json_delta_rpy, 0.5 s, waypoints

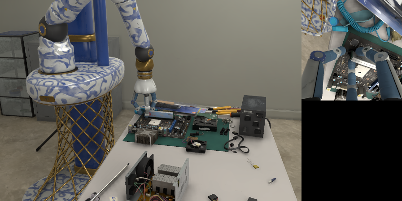R 41 363 24, 0 0 -100, 14 99 0, 25, tips 0 -24 147, 16 9 147, -16 9 146. Camera 1198 653 497, -92 -21 -33, -22 98 -1

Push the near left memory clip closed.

{"arm": {"position": {"x": 0.1, "y": 2.6, "z": -0.7}, "rotation": {"roll": 0.0, "pitch": 0.0, "yaw": 0.2}, "grip": 0.00, "thumb": {"thumb_x": 0.0, "thumb_y": 9.8, "thumb_z": -3.4}, "index": {"index_x": -9.1, "index_y": -5.1, "index_z": -4.9}, "middle": {"middle_x": 9.2, "middle_y": -5.0, "middle_z": -4.4}}}
